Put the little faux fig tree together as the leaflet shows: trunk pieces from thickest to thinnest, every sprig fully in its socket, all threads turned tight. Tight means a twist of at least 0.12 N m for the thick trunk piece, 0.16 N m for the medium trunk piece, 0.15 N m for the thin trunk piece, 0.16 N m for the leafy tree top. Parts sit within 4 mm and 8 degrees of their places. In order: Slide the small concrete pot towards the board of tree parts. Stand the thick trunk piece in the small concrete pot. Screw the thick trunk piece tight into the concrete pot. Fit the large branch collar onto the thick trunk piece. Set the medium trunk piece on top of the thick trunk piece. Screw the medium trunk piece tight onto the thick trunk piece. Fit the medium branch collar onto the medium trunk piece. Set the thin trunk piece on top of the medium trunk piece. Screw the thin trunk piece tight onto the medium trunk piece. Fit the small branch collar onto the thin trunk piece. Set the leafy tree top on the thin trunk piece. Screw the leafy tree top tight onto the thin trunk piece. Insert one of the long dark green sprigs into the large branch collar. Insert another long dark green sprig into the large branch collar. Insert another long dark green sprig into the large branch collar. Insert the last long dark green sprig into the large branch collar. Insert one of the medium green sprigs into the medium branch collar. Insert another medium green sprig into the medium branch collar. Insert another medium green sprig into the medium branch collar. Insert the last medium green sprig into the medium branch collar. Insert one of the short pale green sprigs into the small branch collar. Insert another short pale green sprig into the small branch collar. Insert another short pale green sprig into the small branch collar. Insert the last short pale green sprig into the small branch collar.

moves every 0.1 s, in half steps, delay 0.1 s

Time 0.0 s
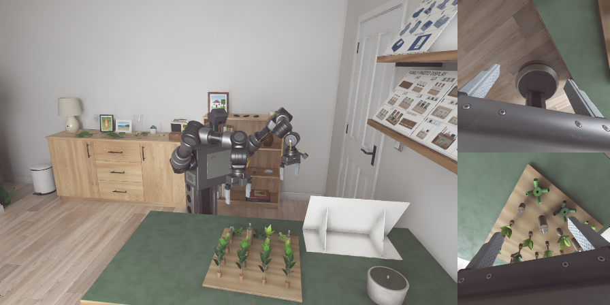C517 R517652559500600500580500560110e462580593 L591649626500600500420500440110e588576690

hold
R487506499501500498500 L488492505499502502500
R464516498502500497500 L469480510497504501500
R437530494505502491500 L440462517495510504500
R414542491511504485500 L415446521493514505500
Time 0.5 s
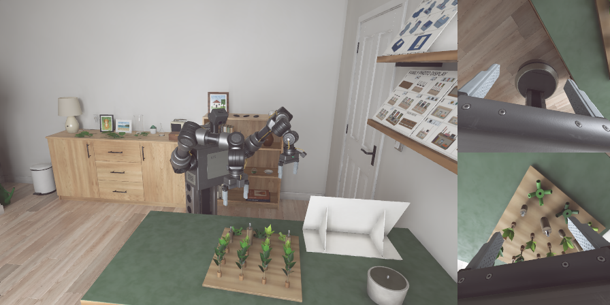C517 R513654559501600501580498560110e458580590 L587647627499600499419499442110e588575692

R398554486515506477500 L400434524491520509500
R396558485517508470500 L393430523491522509500
R397558484519510465500 L393428520490524510500e475466536
R396554481522512460500 L393426520490524510500
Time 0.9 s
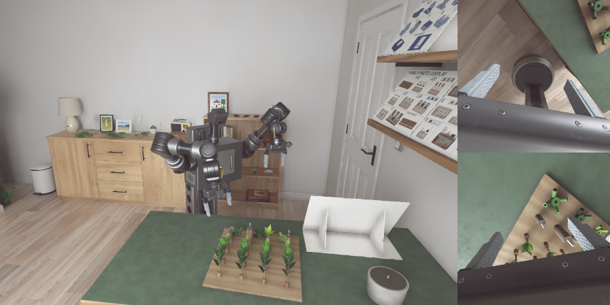C517 R492665556519598510581478555110e428590579 L567633632493600493411491454110e586569699

R394550480523516458500e327620495 L393426520489524512500
R393544479523520455500e334632515 L392424518489526512500
R392540476521524454500 L394422518489528512500
R390534475520526456500 L392422518487528511500
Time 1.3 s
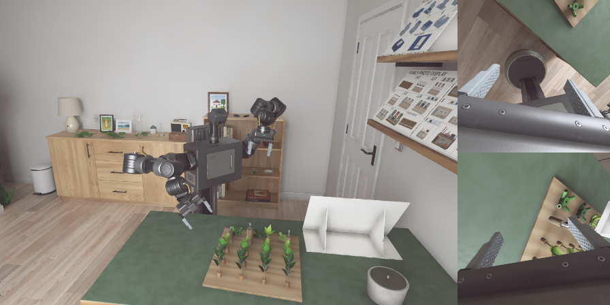C517 R471675551550584521575446539110e391613577 L545618636484598486406481472110e580562706

R387526476516530459500 L394422518486528513500
R384520474514536462500 L395422519486528513500
R382518473511540465500 L395422519484530512500e470488500
R378516473509542471500 L393422520483530511500
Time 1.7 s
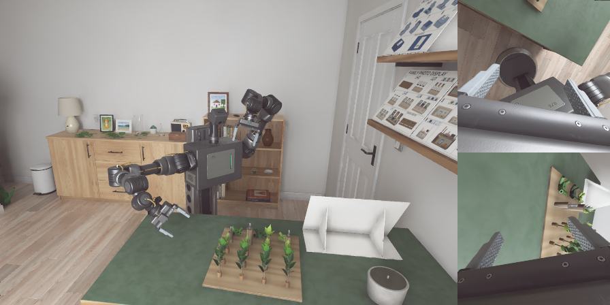C517 R447680546576564515562423516110e366635591 L523602639474595481404472494110e573558708

R374514476504544480500 L392422522482530513500
R375512478502544488500e453572577 L392424525483530514500e469492490
R373514482501544498500e462552573 L396424531481532514500e470494488
R373516482501544507500e464520569 L395426533480534516500e469496485
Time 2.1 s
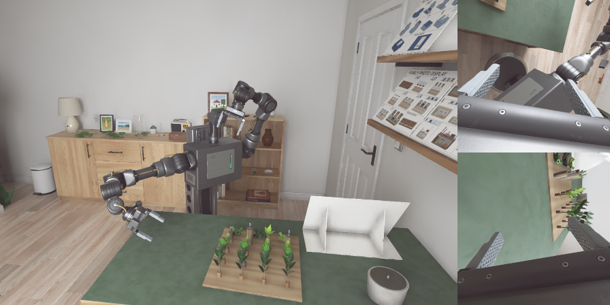C517 R421683541585552491552415496110e352651608 L501586644461589476408465518110e566556707

R365522487502544517500e465492567 L392428538478534515500e472498484
R368524490504540525500e471474557 L392434545478534515500e473498483
R365532496506538535500e476458546 L393436552477534517500e476502477
R366542498511536543500e483450534 L394440558476536519500
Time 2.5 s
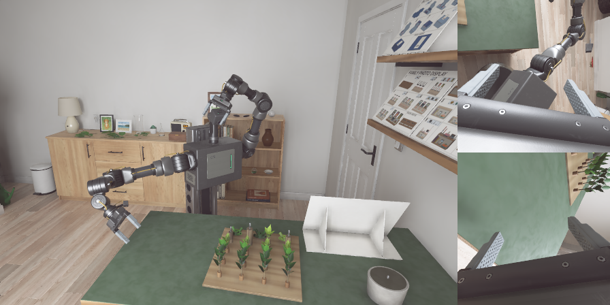C517 R393688539572562468558422478110e345652622 L478572653447581474420461545110e559554705

R368552502515534547500e489444519 L395446565475536520500e480508470
R373562507520530550500e497448501 L397454573475536520500e478510469
R377572511525526550500 L401458575478534520500e475508475
R384580515527524550500e514464467 L406462574480530519500e472500484
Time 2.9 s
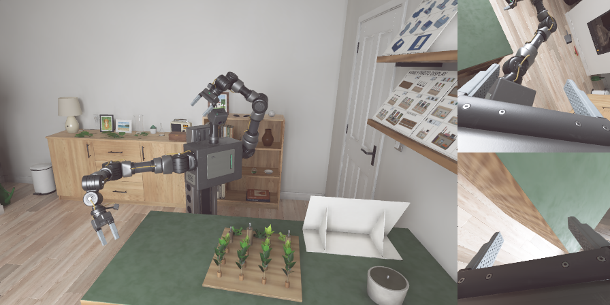C517 R366699540540584464572447455110e343642627 L457561667431568476439462570110e554555700

R390590517530522549500e523468451 L419468563485524515500
R395596519532520545500 L439474544490518510500
R403596517530518540500 L464482523494510506500
R412592515528516536500 L484492507
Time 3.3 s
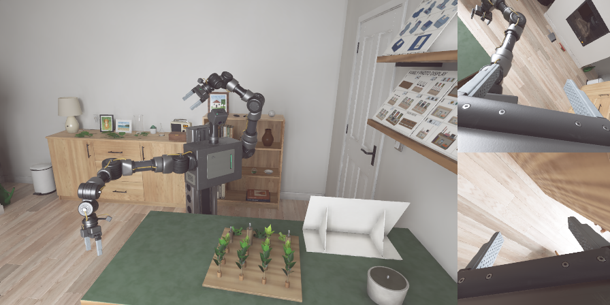C517 R343717544507598480575482436110e346636619 L442555678422560482454465582110e547555699

R425576511523512529500
R441556504513510521500
R463532500507506513500
R487514499
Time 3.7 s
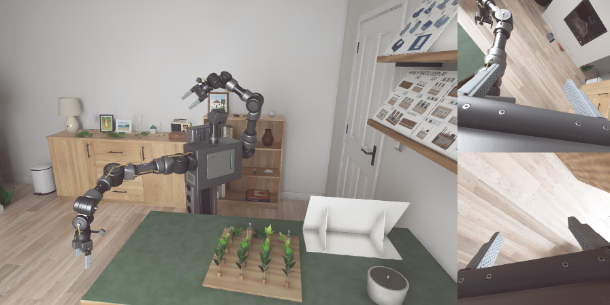C517 R328731546488599493570503429110e353640606 L441554678421559482455465582110e546554699

R500504500
R503502499
hold
hold
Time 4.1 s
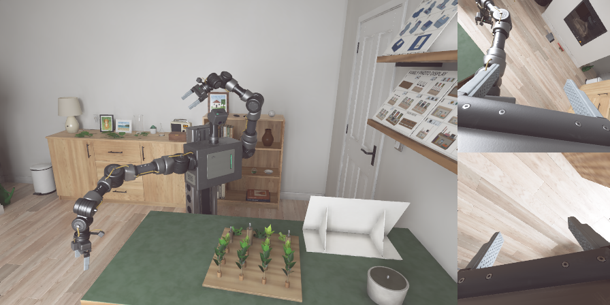C517 R327732546487599494570505429110e354641605 L441554678421559482455465582110e546554699

R500496500 L500496500
R502488501e500490500 L502488501e500488500
R502480501e500480500 L502480501e501478498
R502474501e501472498 L501474503e504470497
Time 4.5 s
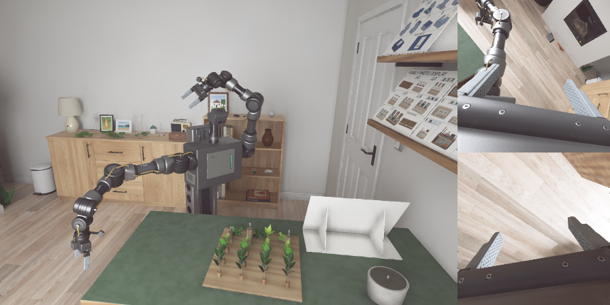C517 R327730546487599494570505429110e354640605 L441552678421559482455465582110e546554699

R500468500e501466498 L502468501e501466498
R500458500e501460498 L500460500e500460500
R500452500e500456500 L500454500e499456502
R501446498e499454502 L499448502e496452507
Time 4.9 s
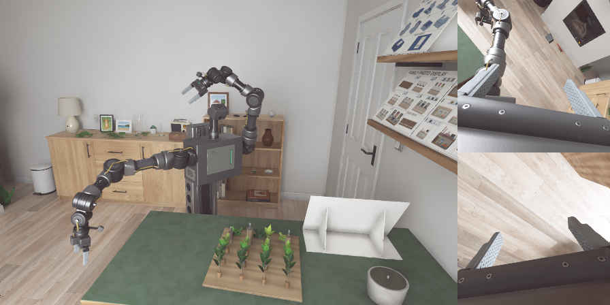C517 R327723546487599494570505429110e354633605 L441545678421559482455465582110e546547699

R500446500e499454502 L502446501e494452506
R501450503e499454502 L502450501e496454503
R500452500e499454502 L502452501e499454502
R500454500e500456500 L500454500e499456502
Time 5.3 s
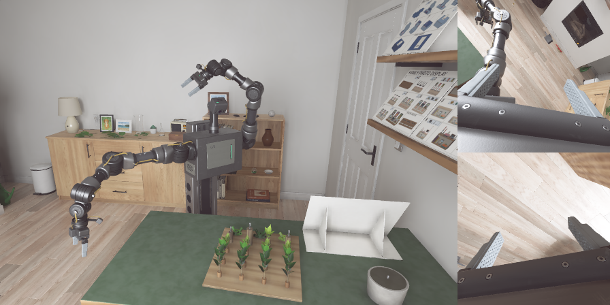C517 R327712546487599494570505429110e354624605 L441535678422559482455465582110e545537700

R500458500e501458498 L500458500e501458498
R502458501e501458498 L500460500e501458498
R501456498e500456500 L502456501e500456500
R500456500e500458500 L502456501e500456500
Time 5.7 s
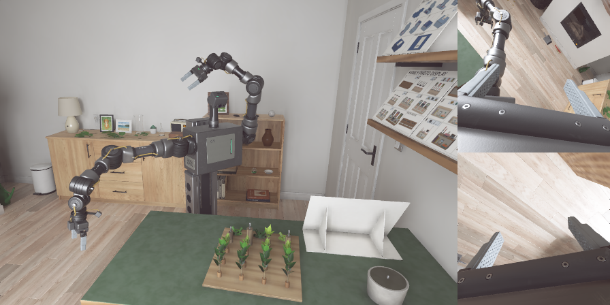C517 R327703546487599494570505429110e354615605 L441526678422559482455465582110e545528700

R500458500e500458500 L501458503e501458498
R502456501e500456500 L500456500e500456500
R502456501e500456500 L500456500e500456500
R500458500e500456500 L500458500e501456498
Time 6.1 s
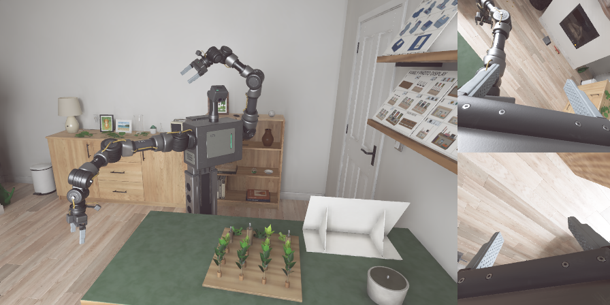C517 R327694546487599494570505429110e354606605 L441517678421559482455465582110e545519700

R500456500e500456500 L502456501e500456500
R500454500e500456500 L502456501e500456500
R499456502e500456500 L502456501e500458500
R499458502e500458500 L500458500e501458498
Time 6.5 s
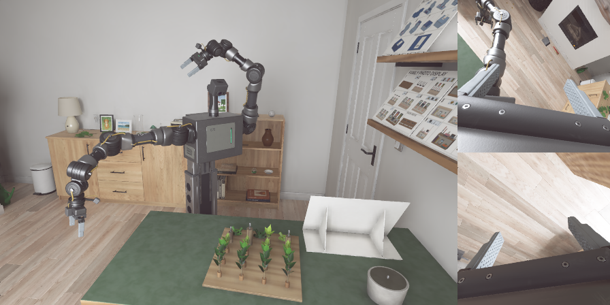C517 R327685546487599494570505429110e354597605 L441508678422559482455465582110e545510700

R502456501e500456500 L500456500e500456500
R503456499e500456500 L500456500e500456500
R500454500e500456500 L502454501e499454502
R500456500e500456500 L502456501e500456500
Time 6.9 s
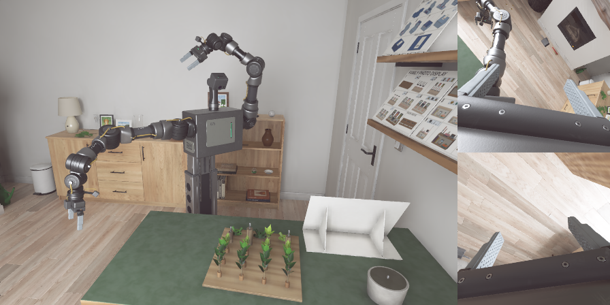C517 R327677546487599494570505429110e354588605 L441499678421559482455465582110e545501700

R500456500e500458500 L501456503e500458500
R502458501e500458500 L502458501e501458498
R500456500e500458500 L500458500e501458498
R499458502e500456500 L500458500e501458498
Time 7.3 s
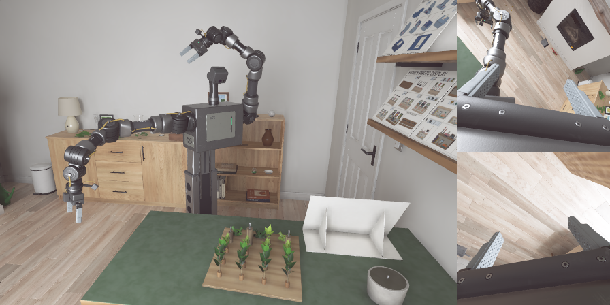C517 R327668546487599494570505429110e354579605 L441490678422559482455465582110e545492700

R500454500e500456500 L500456500e499456502
R502456501e500456500 L501456503e500456500
R502456501e500456500 L501456503e501456498
R500456500e501454498 L502456501e501456498
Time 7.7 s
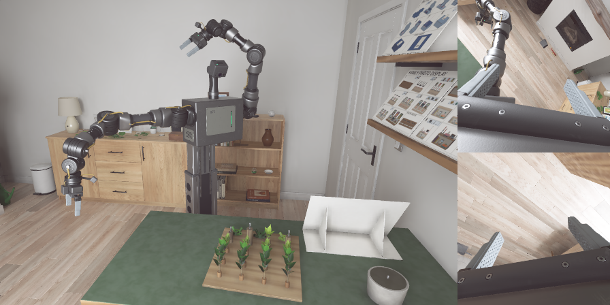C517 R327659546487599494570505429110e354570605 L441481679421559482455465582110e545483700

R500456500e501456498 L502456501e500456500
R500456500e500458500 L502456501e500456500
R502456501e500458500 L500458500e501456498
R499460502e501456498 L500462500e505458496
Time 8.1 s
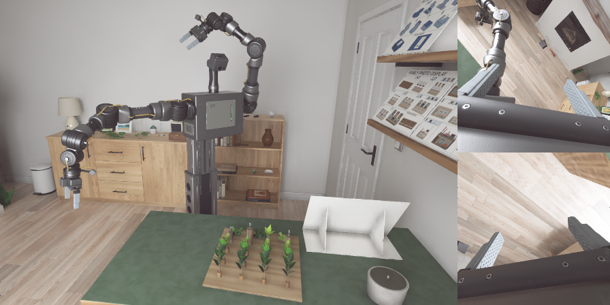C517 R327650546487599494570505429110e354561605 L441472678421559482455465582110e545474700

R500466500e502458497 L500466500e507460492
R502474501e502468497 L502474501e504470493
R503482499e500480500 L502482501e501480498
R500490500e500492500 Le499492502
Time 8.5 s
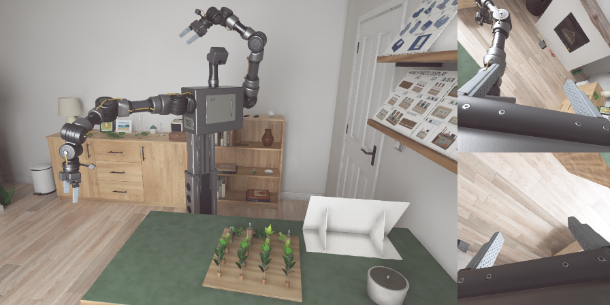C517 R327644546487599494570505429110e354553604 L441466678421559482455465582110e546466699

hold
hold
hold
hold
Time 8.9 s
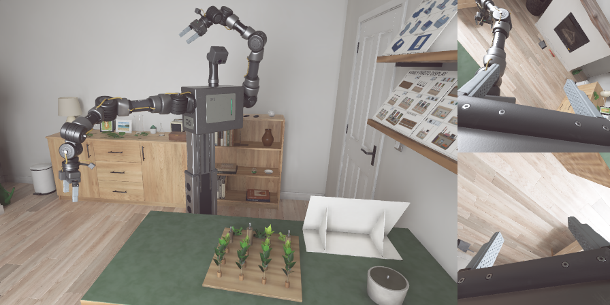C517 R327643546487599494570505429110e354552604 L441465678422559482455465582110e546465699

hold
B500500502
B501500508
B503500517
L503498499 B505500527
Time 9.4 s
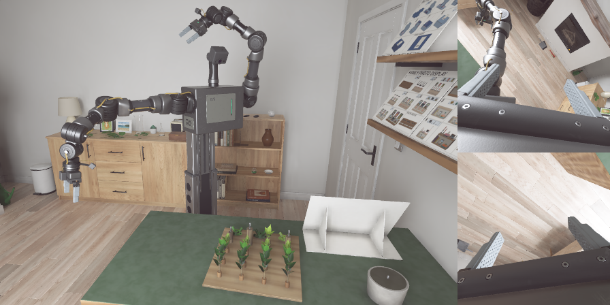C517 R330643544487599494571505430110e355552603 L441465678422559481453465581110e546465699

R506498497 L506498497 B506500536
B507500544
B509500552
R503498500 B510501559
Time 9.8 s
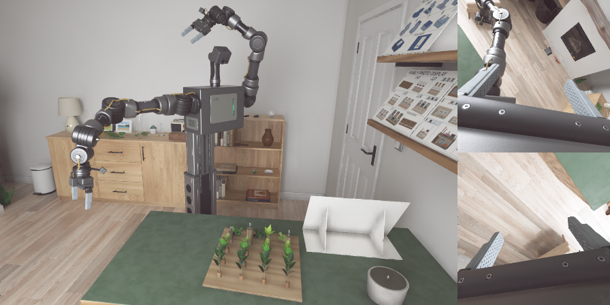C517 R352643526488599492579505438110e368552590 L447465672424559472445465576110e549465705

B511501565
B512501570
R501498501 B513501574
R504498502 B513501578
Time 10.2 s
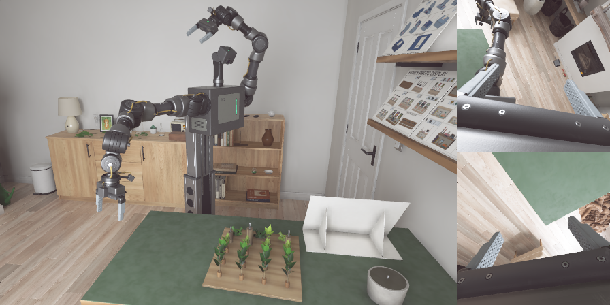C517 R394643502490599490589505455110e396552569 L458465664431559458431465563110e552465715

B514501581
B514501582
B515501585
R501498502 L502500503 B514501583
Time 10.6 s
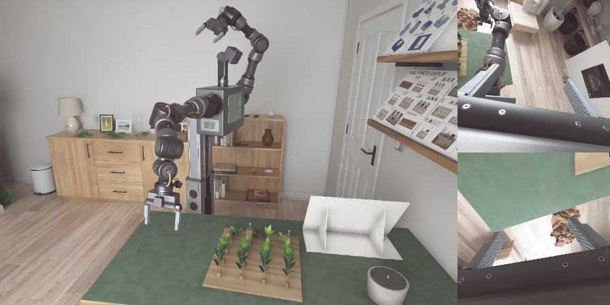C517 R452643484492599488597505478110e436552550 L475465657444559442418465545110e552465729

B514501581
B513501578
B513501576
B512501570
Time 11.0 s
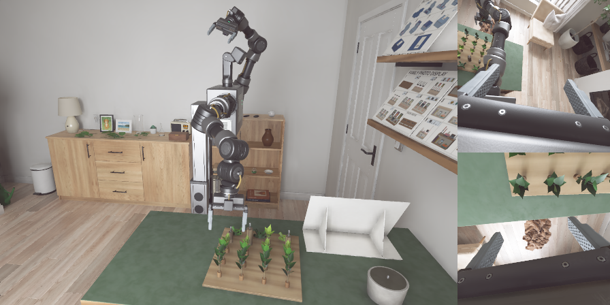C517 R511643481495599486600505502110e481552541 L492465655459559431409465524110e550465744

B511501565
R498500500 B510501560
R496500500 B509501552
B508501544
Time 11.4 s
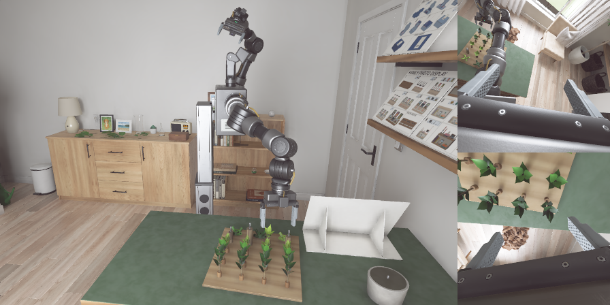C517 R556643489498599486598505521110e518552542 L506465656473559424407465506110e545465754

B506501536
B505500528
R496498498 B503500519
B501500510
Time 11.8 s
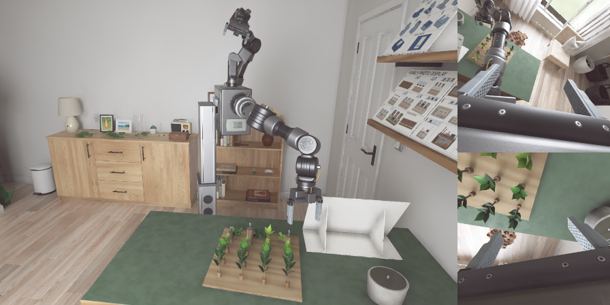C517 R580643496499599485595505530110e538552546 L513465657481559422406465497110e542465760

R494500498 B502500501
B508500495
B516500489
B524500484
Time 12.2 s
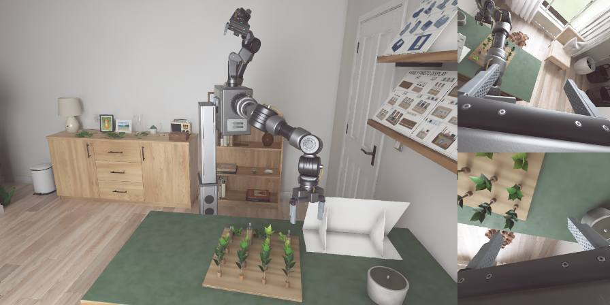C517 R581643496500599486595505531110e541552547 L513465657481559422406465496110e543465761

B532500478
R508500502 L514498502 B539499473
B545499469
R498500498 L498500498 B552499466
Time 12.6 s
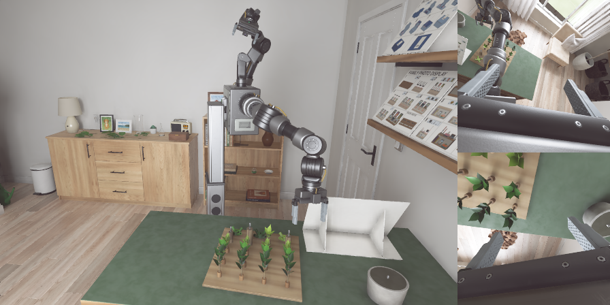C517 R582643494499599485597505524110e545552547 L526465659476559423406465503110e558465760

B557498463
B562498459
R502500500 B566497458
B569497457
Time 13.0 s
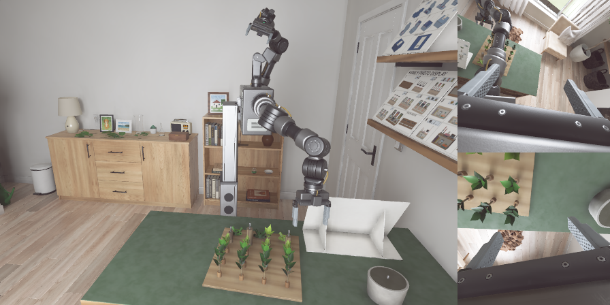C517 R583643489497599486599505514110e551552546 L545465659468559426407465513110e588465756

B572497454
B571497456
B573497454
B573497454
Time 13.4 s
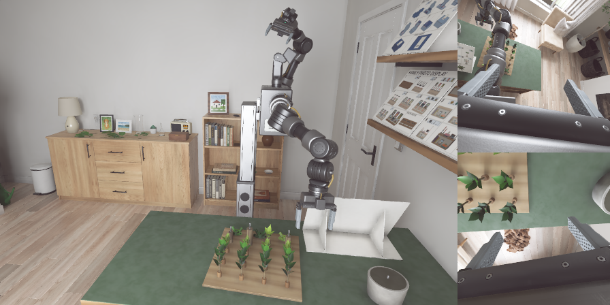C517 R584643483495599486600505500110e560552543 L570465657458559431410465525110e624465748

B571497455
B569497456
B564497460
B560498463
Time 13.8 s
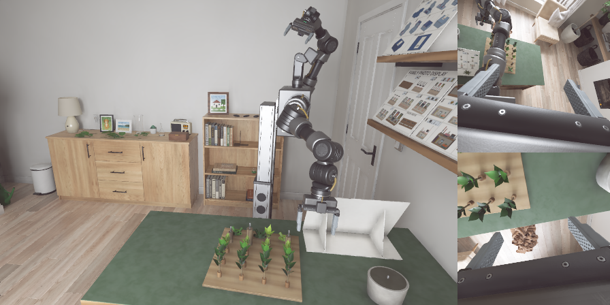C517 R584643477493599487599505487110e568552540 L594465651449559438414465537110e660465734

B555498466
B550498469
B543498473
R498500501 B537499478
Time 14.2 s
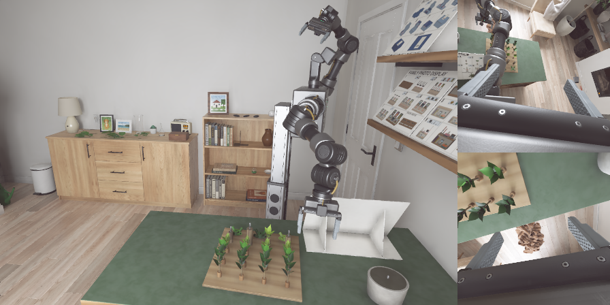C517 R583643472492599488597505477110e574552537 L610465644443559443418465546110e686465719

B530499483
R501498502 L496500505 B523499487
B514499491
B506499497
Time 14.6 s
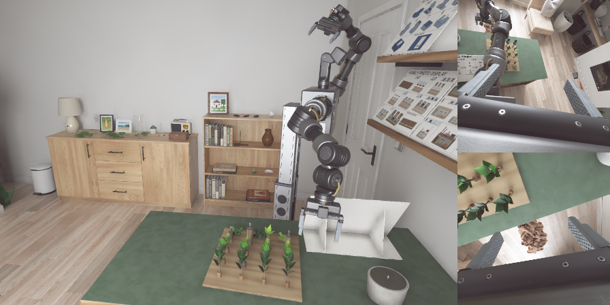C517 R584643470491599488596505472110e578552534 L619465640440559446421465550110e700465710

hold
hold
hold
hold
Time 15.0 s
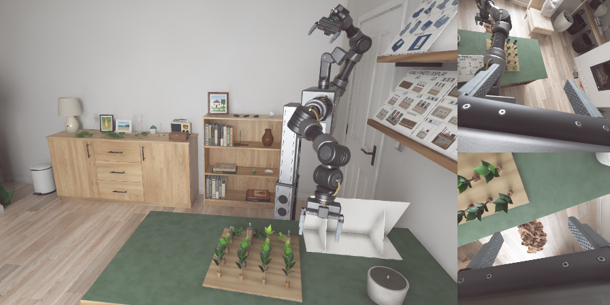C517 R584643470492599488596505472110e579552534 L619465641440559446421465550110e702465709

hold
hold
hold
hold
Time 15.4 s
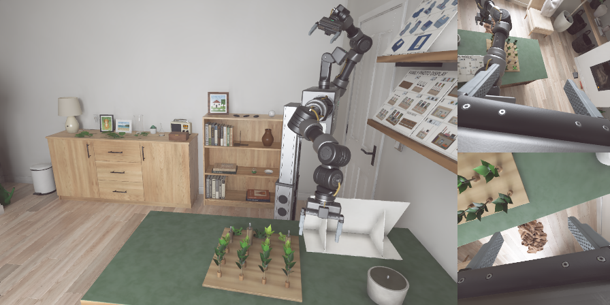C517 R584643469491599488596505472110e579552534 L620465640440559446421465550110e702465709

B500500500 E499500
E487502
E463505
E432509
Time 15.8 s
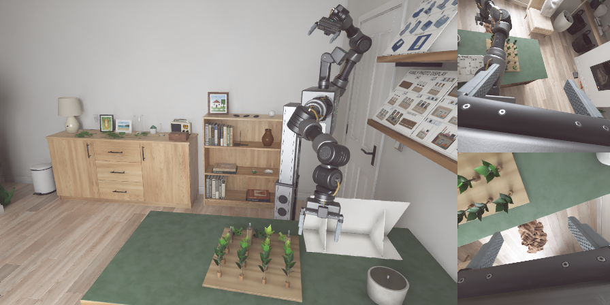C517 R584643470492599488596505471110e579552534 L619465641440559446421465550110e702465709

E400512
E373516
E354518
E344520
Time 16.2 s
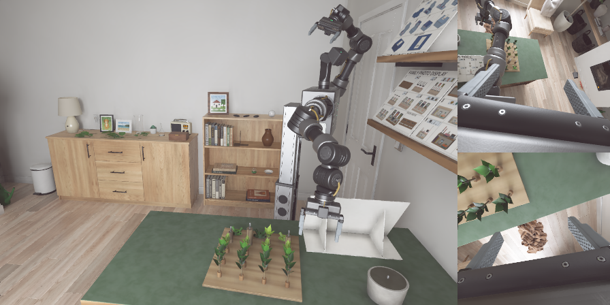C517 R584643470492599488596505471110e579552534 L619465640440559446421465550110e702465709

E345519
E357518
E378515
E408512
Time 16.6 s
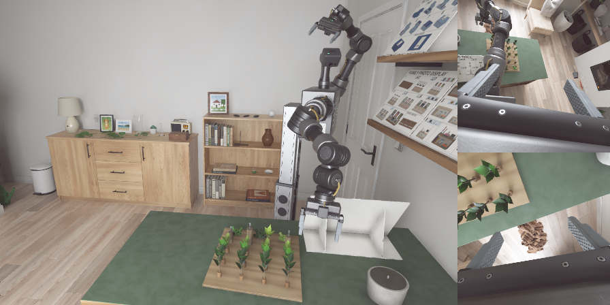C517 R584643470491599488596505471110e579552534 L619465640440559446421465550110e702465709

E442507
hold
hold
hold
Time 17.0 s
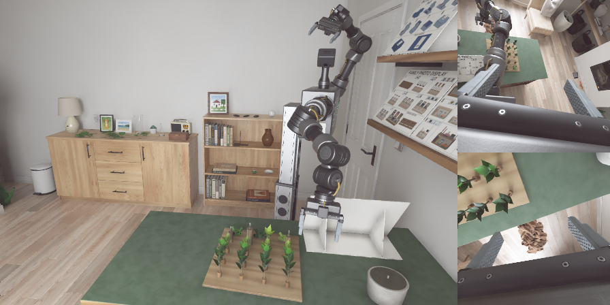C517 R584643470492599488596505471110e579552534 L619465640440559446421465550110e702465709

hold
hold
hold
R524510502500498500460
R553522499497494499460
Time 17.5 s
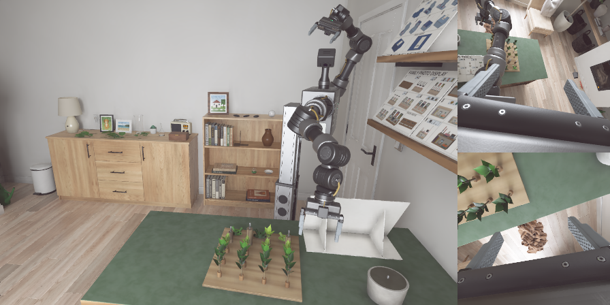C517 R584643470491599488596505471110e579552534 L619465640440559446421465550110e702465709

R584532496495488498460
R601538496493482498460
R616544495492476496460
R620548496492474495466
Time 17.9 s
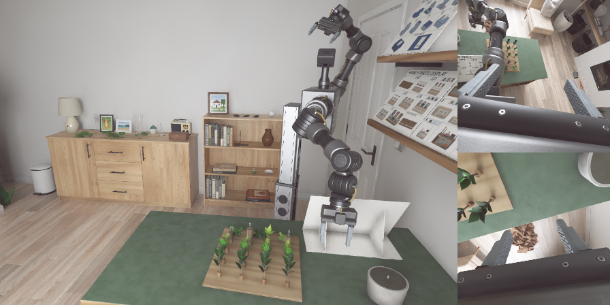C517 R602650469494599484598503481070e584554532 L619465640440559446421465550110e702465709

R621548498492472495500
R621548500490470497500
R624546501493470498500
R624544501495472498500
